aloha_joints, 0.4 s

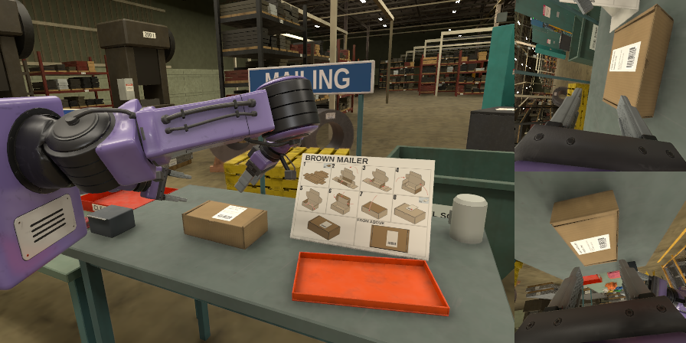R joints 125 73 41 87 -20 -68 -57, 545 -376 190, 25 59 -76, -92 38 -1, 60. L joints 54 10 105 93 -5 53 -45, 556 -176 170, 68 -61 -40, -39 16 -91, 60. Torso joints 832. Base. Camera -354 -549 476, 95 15 -27, 14 -99 -4
[0.943, 0.179, 1.824, 1.623, -0.082, 0.921, -0.792, 0.63, 2.176, 1.275, 0.709, 1.519, -0.354, -1.195, -0.998, 0.64, 0.832, 0.000, 0.000, 0.000]

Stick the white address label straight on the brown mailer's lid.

[0.943, 0.180, 1.824, 1.625, -0.083, 0.923, -0.791, 0.63, 2.179, 1.283, 0.713, 1.525, -0.358, -1.207, -0.990, 0.64, 0.832, 0.000, 0.000, 0.000]
